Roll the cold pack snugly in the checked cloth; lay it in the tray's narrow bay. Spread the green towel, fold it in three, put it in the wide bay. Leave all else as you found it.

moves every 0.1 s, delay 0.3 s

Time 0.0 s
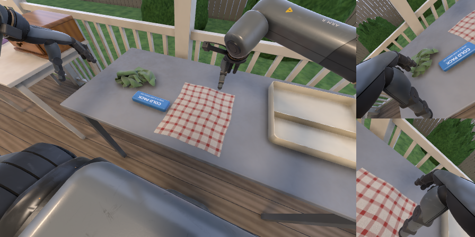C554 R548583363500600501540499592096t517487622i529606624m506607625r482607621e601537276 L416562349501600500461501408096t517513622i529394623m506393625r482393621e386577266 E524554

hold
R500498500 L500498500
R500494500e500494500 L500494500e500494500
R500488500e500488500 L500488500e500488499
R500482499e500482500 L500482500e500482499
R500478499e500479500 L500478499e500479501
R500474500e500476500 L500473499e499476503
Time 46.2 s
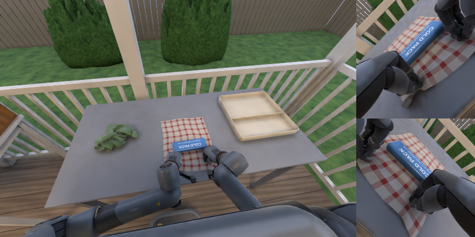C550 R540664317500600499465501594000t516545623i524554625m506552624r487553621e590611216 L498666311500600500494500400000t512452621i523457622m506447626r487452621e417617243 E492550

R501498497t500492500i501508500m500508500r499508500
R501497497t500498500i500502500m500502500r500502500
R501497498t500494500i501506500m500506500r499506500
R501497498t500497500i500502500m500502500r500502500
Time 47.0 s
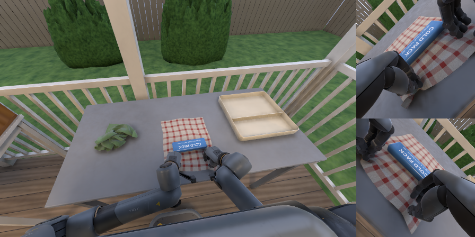C550 R541661314501600499465501594018t517529623i525564625m506564625r486565621e591609213 L498666311500600500494500400000t512452621i523457622m506447626r487452621e417617243 E492550

hold
hold
R499505503
R499510505
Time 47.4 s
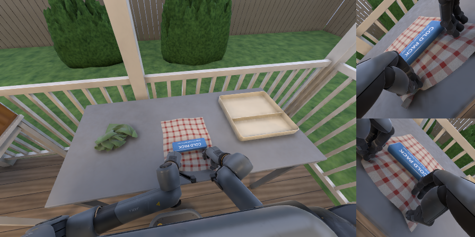C550 R541661314501600499465501594038t517520623i526574625m506574625r485575621e591609213 L498666311500600500494500400000t512452621i523457622m506447626r487452621e417617243 E492550

R499513504
R500512502
R500508500
hold
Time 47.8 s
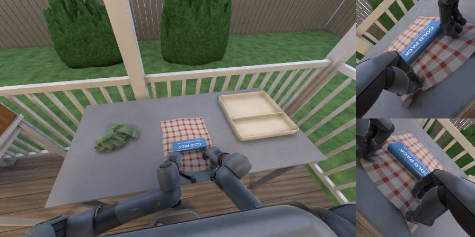C550 R541663315501600499465501594040t517518624i526575625m506575625r485575621e591610214 L498666311500600500494500400000t512452621i523457622m506447626r487452621e417617243 E492550

Lt510467480
Rm500502500
Rt500503500i500499500m500498500r500498500
R500507501t500505500i500496500m500496500r500496500
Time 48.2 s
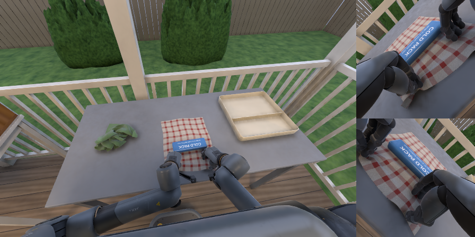C550 R541665316500600500465500594039t516518623i526574624m506574624r485575621e590610215 L498666311500600500494500400000t512452621i523457622m506446627r487452621e417617243 E492550

R499509503r500496500
R499509504i500496500m500496500r500496500
R500509503t501501500i500497501m500496501r500496500
R500509503499500500500i500497501r500496500
R500509503i500497501m500496501r500496500
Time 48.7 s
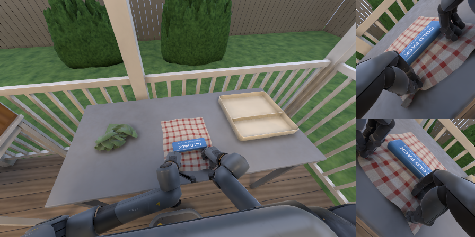C550 R540665317500600500465501594036t516518624i526571624m506571624r485572621e590611216 L498666311500600500494500400000t512452621i523457622m506446627r487452621e417617244 E492550

R500509502i500496500m500496500r500496500
R500509502i500496500m500496500r500496500
R501509502i500496500m500496500r500496500
R501509502m500496501r500496500
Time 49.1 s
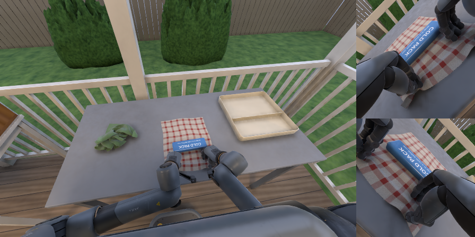C550 R540665318500600499465501594031t516517624i525564624m506564624r486567621e590612218 L498666311500600500494500400000t512452621i523457622m506446627r487452621e418617244 E492550

R501509502i500497501m500496501r500496500
R500509502i500497501m500496501r500496500
R501509502i500497501m500496501r500496500
R501509501i500496500m500496500r500496500
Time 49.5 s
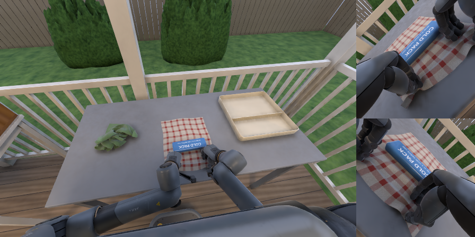C550 R539665319500600499465501594027t516515624i525559624m506559624r486562621e590612219 L498666311500600500494500400000t512452621i523457622m506446627r487452621e418617244 E492550

Ri500496500m500496500r500496500
Ri500496500m500496500r500496500
R502509499i500496500m500496501r500496500
R502508499t501508500i500499500m500501500r501494500
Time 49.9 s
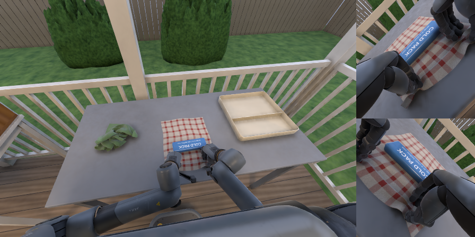C550 R539665320500600499465501594020t516516624i524553624m506552624r487557621e589613220 L499666311500600500494500400000t512452621i523458622m506446627r487452621e418617243 E492550

R502504500t502523496i499493497m500497498r501494500
R501499501t504539489i499484492m500492496
R500495503t505544482i498481489m500487494
R499491503i498480489m500489495
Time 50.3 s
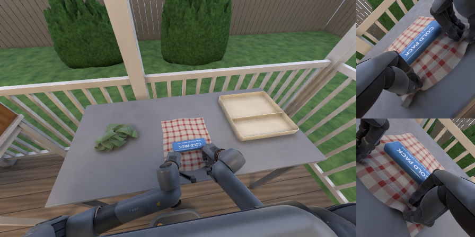C550 R539665321500600499465501594015t516517624i524549624m506549624r487552621e589613220 L499666311500600500494500400000t512452621i523458622m506446627r487452621e418617243 E492550

R500493502t505534484
R500497501t506535483
Rt506536483
hold
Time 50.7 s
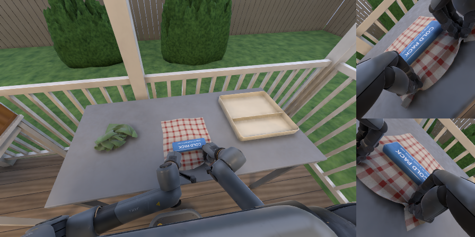C550 R538663321500600498465502594000t516533622i523546624m506546623r487548621e589613220 L498666311500600499494500400000t512452621i523458622m506446627r487452621e417617243 E492550

Rt506536482 L499501501
R499497503 L499496504
R499494506 L498489509
R498490513 L498477517
R498487518 L496469524i499517490
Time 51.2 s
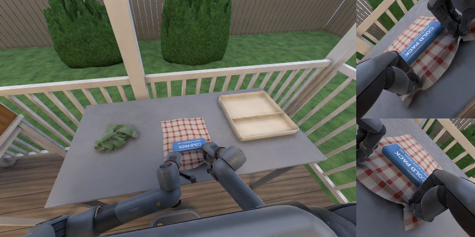C550 R539662321500600498465502594000t516534622i523547624m506546624r487548621e589613221 L498666311500600499494499400000t512452621i523458622m506446627r487452621e417617243 E492550

R497485525 L495471533e502493524
R496487529501500500500 L495479540502500500500t504506503i501493503m500503498r500496500e502492527
R496494529505500502500 L495494542505500500500i501491503
R497502523508500503500 L495509537509500500500t504504502
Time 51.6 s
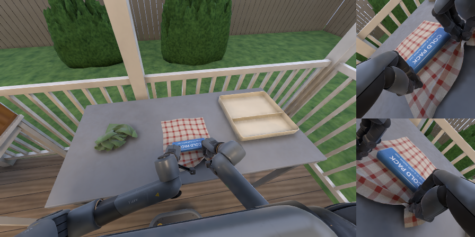C550 R538657327500600498465502594000t516534622i523547624m506546624r487548621e589615229 L497656319500600499494499400000t512452621i523458622m506446627r487452621e418615250 E492550

R498506512509500503500 L496515523510500499500r500499500
R500506503508500503500t505535483 L499515509508500499500t504503500i501492502m500503498
R500505500505500502500t504528489i499485492m500495496r500503500 L500510502505500499500t503505500i501492502m500501498r500499500
R500502502t502515497i500498498m500503499r499506500 L500505502t503504500i501490503m500502498
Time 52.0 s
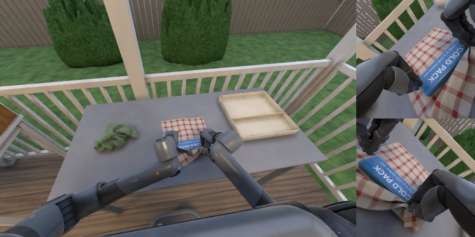C551 R536656338498600506465494593000t516534622i523547624m506546624r487548621e587617233 L494655336500600508494508400000t512455623i523454623m506446627r487448621e418613255 E492550

R500501503t501500501i501512501m500513501r499511501 L499502504t503510501i501488502m500496499r499494500
R500501504t501501501i501508500m500508500r499506500 L499501504t502506501i501489503m500499499r500497500
R499501505t500493501i501511499m500512500r499508500 L499500505t502509501i501489501m500494500r499493500
R499501507t500495501i500504500m500504500r500503500 L499500506t501503501i500496500m500498500r500497500
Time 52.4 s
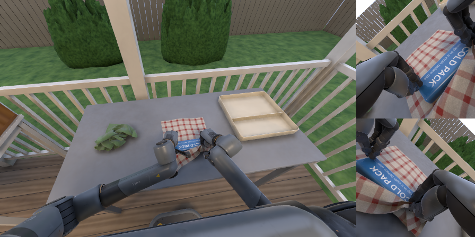C550 R536657339495599512465487593000t516536622i524550625m506548624r487550621e587617232 L494658338501599514494514401000t512456622i523454623m506445626r487448621e419614255 E492550

R498502514t500490501i501507501m500507501r499508500 L499500511t501507500i501493499m500493500r499493500
R497502522t500490501m500505501 L499501516t501508500i501492499m500493499r499492500
R497503527t500491500i500504500m500504500 L498501520
R497504529t499496500i500501500m500501500 L497501521t500501500i500499500m500499500r500499500
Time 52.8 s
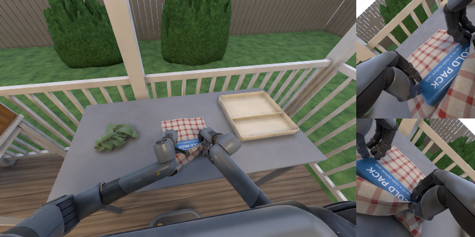C550 R535657342495599512465487593011t517533623i525561624m506561624r486560621e587618234 L494658340501599514494514401008t515466623i525441626m506441625r486441621e419614256 E492550

R497505531t499499500i500502500m500502500r500502500 L496502524499500501500t500502500i500498500m500498500r500498500e503493516
R496506536499500499500t499500499i500503500m500503500r500504500 L496503530498500501500t501502500i500498500m500497500r500497500
R496509543497500498500t500500499i500505500m500505500r500505500 L495505539496500501500t501505500i500495500m500495500r500495500
R496512549495500498500t500503499i500503500m500503500r500503500 L493507547495501500500t501503500i500498500m500497500r500498500
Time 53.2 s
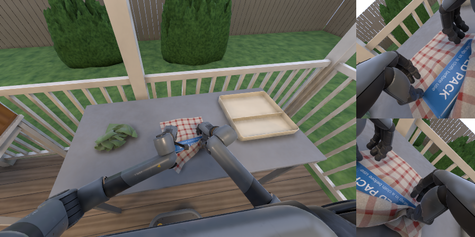C550 R534656352495599512465488593028t517521624i525565625m506566625r486566621e585619244 L493658347501599514494514401022t516472623i525434625m506435624r486434621e421613260 E492550

R496513551494500498500t500502499i501505500m500505500r500505500 L491507550494501501500t500506500i501495500m500494500r500495500
R496514548495500498500i500505500m500505500 L492507547494500501500t500502500i500498500m500498500r500498500
R498515536497500499500r500504500 L495506536496500500500t500505500i500495500m500496500r500495500e515485524
R499514523t501510500 L497504523498500500500
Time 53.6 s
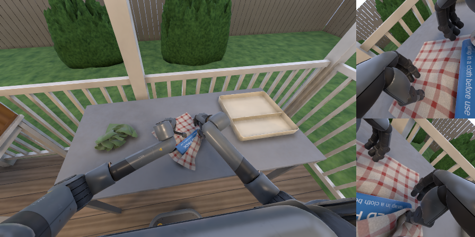C550 R532657369498600507465493593039t517514624i526570625m506570625r485570621e580618263 L490660363501600509494509401029t517476623i526430625m506431624r485430621e425608271 E492550

R501513511501501500500t501515500 L498502512
R501513505t501518500 Lm500499500
Rt501520500
Rt501522499
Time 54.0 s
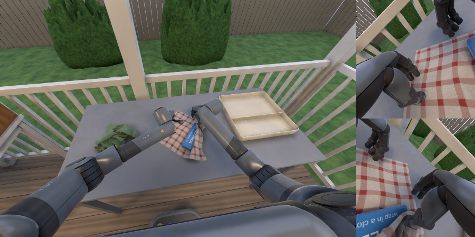C550 R530658384500600499465500594052t516506623i526575625m506575625r485575621e575614280 L487661378500600502494502400039t517481623i526426625m506426624r485425621e432602281 E492550

Rt502523499
Rt502523498
Rt503521498 L500503503
Rt503519498 L500504504
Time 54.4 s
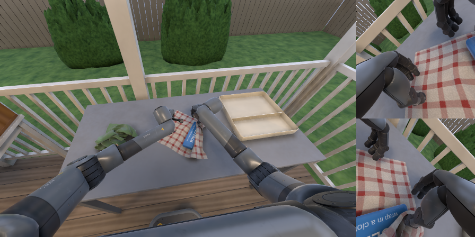C550 R530658385500600499466501594048t516510624i526575625m506575625r485575621e574613281 L487661379500600503494503400040t517482623i526425625m506425624r485425621e432602282 E492550

hold
Rt503513498 L501503504
Rt503510498
Rt503508499
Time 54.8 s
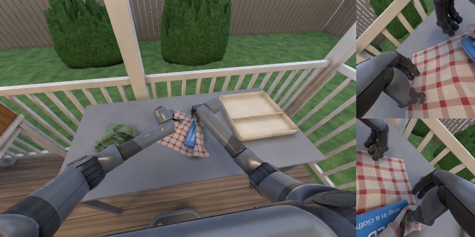C550 R530657385500600500466500594037t516521623i526575625m506575625r485575621e574613281 L487661379500600503494503400040t517482623i526425625m506425624r485425621e432602282 E492550

Rt503506500
Rt503504500
R501512500t503502500 L500500503
R501506500t503501500 L499495502
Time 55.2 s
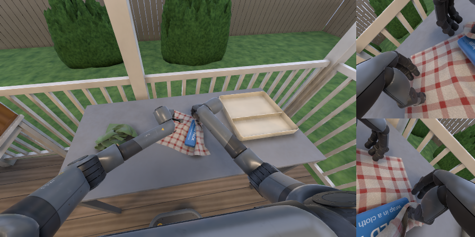C550 R530657385500600501466499594032t517526623i526575625m506575625r485575621e574613281 L487662379500600503494503400040t517482623i526425625m506425624r485425621e432602282 E492550

R500496500t503500500 L499488502
R500483500500499500500t502498501 L499480501
R499473498501497500500t500494501i500502500m500502500r500502500 L497474495500502500500
R498476491501492501500t498491501i500504500m500504500r500504500 L490475482499505500500
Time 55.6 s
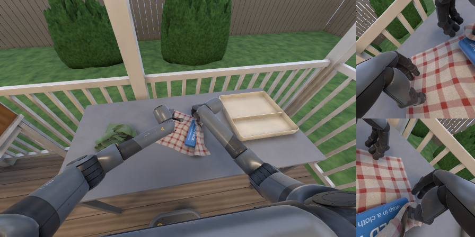C550 R531657384500600500466500594032t519526623i526575625m506575625r485575621e574613279 L487659378500600502494502400040t517482623i526425625m506425624r485425621e431601281 E492550

R497486485500487501500t498494500i500501500m500501500r500501500 L483481471499508500500
R498495483500484500500t498491500i501505500m500505500r500505500 L480486467499510500500e461498480
R497500483500483500500t499496500i500502500m500501500r500501500 L480489466499511500500
R497503483500483500500t499493500i501507500m500506500r499506500 L479491465499511500500
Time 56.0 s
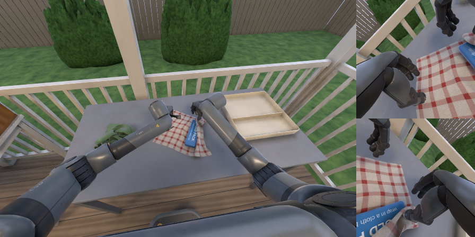C550 R530648381499600501455499590043t518518624i526577625m506578625r485578621e578612279 L483649372500600502487502401041t517482623i526425625m506425624r485425621e422601277 E492550

R496503483500482500500t500498500i500502500m500502500r500502500 L478491464499511500500
R496502483500482500500t500493500i501506500m500507500r499507500 L478491464499511500500
R496502483499483500500t500497500i500502500m500503500r500503500 L479490464499511500500
R496502483499483501500t500493500i501507500m500507500r499507500 L479491464499511501500
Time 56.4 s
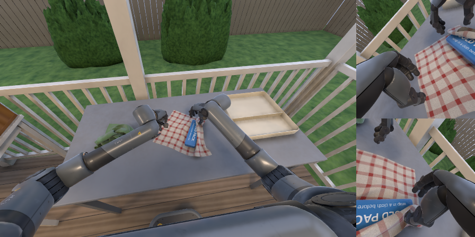C550 R529648374500600501437499577053t517512624i527582625m506582625r484582621e583611277 L476645359500600502473502404041t517482623i526425625m506425624r485425621e410600269 E492550

R496503483500483501500t500497500i500503500m500503500r500503500 L479491464499510501500
R496502483500483500500t500492500i501508500m500508500r499507500 L479491465498510500500
R497502483500483500500t500496500i500504500m500504500r500504500 L479491465498511500500
R497502484499483500500t500492500i501508500m500508500r499508500 L479491466499511500500
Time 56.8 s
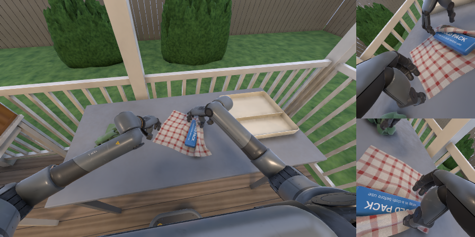C550 R527649367499600500419499558065t517506624i527588625m506588625r484588621e588610276 L467641344500600501458501409041t517482623i526425625m506425624r485425621e396595258 E492550

R497502485499485500500i500504500m500505500r500505500 L482492469499509500500e477469476
R497501489500489500500t500492499i501508499m500508499r499508500 L487494478499507500500
R499501493500493500500 L492496487499504500500
Ri500504500m500504500 L496499494
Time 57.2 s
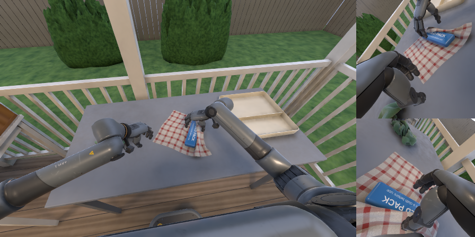C550 R526650360500600500407500536081t517498624i528596625m506595625r483596621e591608276 L458636329499600500445500417041t517482623i526425625m506425624r485425621e384585246 E492550

hold
hold
hold
hold
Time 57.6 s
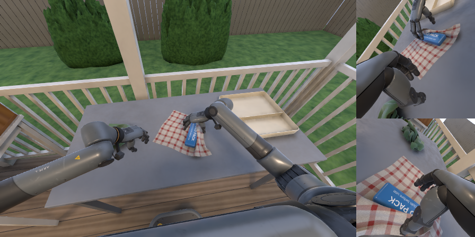C550 R525651357499600500404499528093t516492623i529603625m506602624r482602621e592607276 L455635324500600500441499419041t517482623i526425625m506425624r485425621e379577240 E492550

hold
L500499499
L500498498
L500498498
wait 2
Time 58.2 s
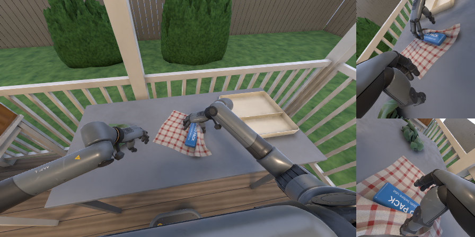C550 R525651357499600500404500528093t516492623i529602625m506602625r482602621e592607276 L455634324499600499441499419041t517482623i526425625m506425624r485425621e379577240 E492550

hold
R500507501
R500514502
R499521503
R499524503
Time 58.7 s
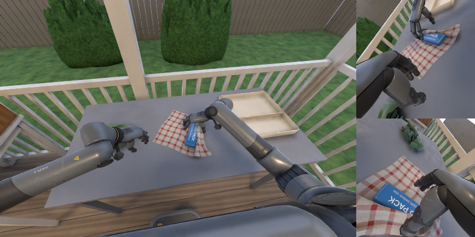C550 R525651357499600500404500528093t516492623i529602625m506602625r482602621e592607276 L455634323499600499441499419041t517482623i526425625m506425624r485425621e379577240 E492550

R500522503
R500517502
R500509501
hold
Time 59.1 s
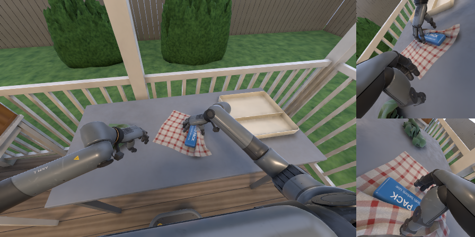C550 R525660359499600500404500528093t516492623i529602625m506602625r482602621e589608276 L455634323499600499441499419041t517482623i526425625m506425624r485425621e379577240 E492550

hold
R500500500t500505501i500498500m500498500r500498500
Rt500507501i500496500m500495500r500495500
Rt500506500i500496500
Ri500497500m500495500r500495500
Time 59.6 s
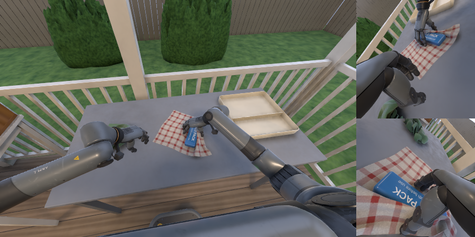C550 R525663359499600500404499528093t516492623i529602625m506602625r482602621e589609277 L455634323499600499441499419041t517482623i526425625m506425624r485425621e379577240 E492550

Rt500503500i500496500m500495500r500495500
Rt500505500m500495500r500495500
Rt500505500i500497500m500495500r500495500
Rt500504500i500497500m500495500r500495500
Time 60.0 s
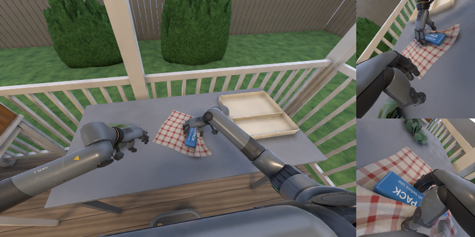C550 R525663359499600500404500528081t517499624i528597625m506597625r483596621e589609276 L455634323499600499441499419041t517482623i526425625m506425624r485425621e379577240 E492550

Rt500504500i500497500m500495500r500495500
Rt500504500i500497500m500495500r500495500
Rt500504500i500497500m500495500r500495500
Rt500504500i500497500m500495500r500495500
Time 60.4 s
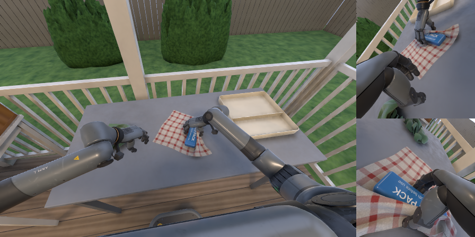C550 R525663359499600500404499528071t517504624i528592625m506590625r484590621e589609277 L455634323499600499441499419041t517482623i526425625m506425624r485425621e379577240 E492550

Rt500504500i500497500m500499500r500499500
Rt500504500i500497500m500501500r500501500
Ri500497500
Rt500505500i500501500
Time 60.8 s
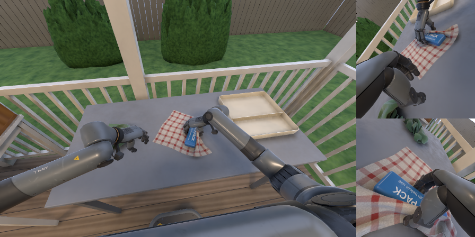C550 R525663359499600500404499528063t517507624i527589625m506585625r484585621e589609276 L455634323499600499441499419041t517482623i526425625m506425624r485425621e379577240 E492550

hold
Ri500501500
Ri500501500
Ri500499500m500498500
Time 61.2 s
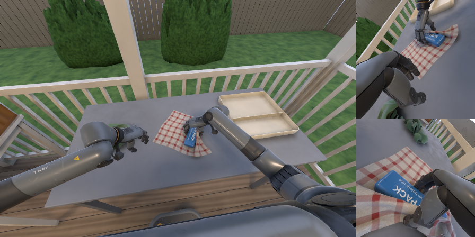C550 R525663359499600500404499528062t517508624i527588625m506587625r484585621e589609276 L455634323499600499441499419041t517482623i526425625m506425624r485425621e379577240 E492550

Rt500509500i500495500m500497500r500499500
Rt501515499i499492500m500495499r500498500
Rt501516498i499491500m500494499r500498500
Rt501516498r500498500
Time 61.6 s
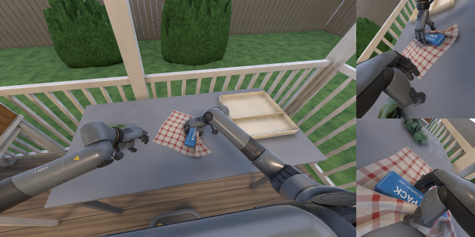C550 R525663359499600500404499528062t517509624i527589625m506587625r484586621e589609276 L455634323499600499441499419041t517482623i526425625m506425624r485425621e379577240 E492550

hold
Rt501516499i499491500
hold
hold
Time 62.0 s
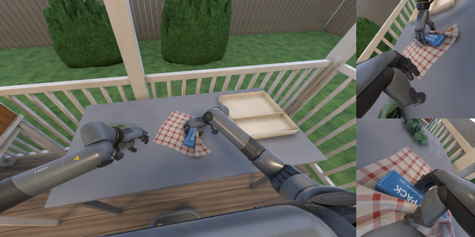C550 R525663359499600500404499528060t517511624i527588625m506587625r484586621e589609276 L455634323499600499441499419041t517482623i526425625m506425624r485425621e379577240 E492550

Rm500494499
hold
hold
hold
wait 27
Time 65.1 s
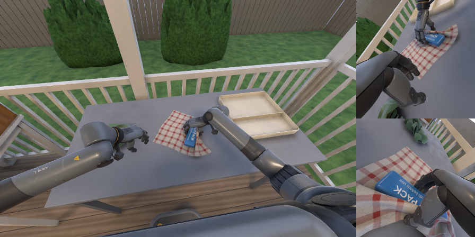C550 R525663359499600500404499528060t517510624i527587625m506587624r484586621e589609276 L455634323499600499441499419041t517482623i526425625m506425624r485425621e379577240 E492550

R500499499500505499500t501517498
R499500497500511499500
R498500496500515500500
R499500495500517500500
R499500495500518500500
R498500495500519500500
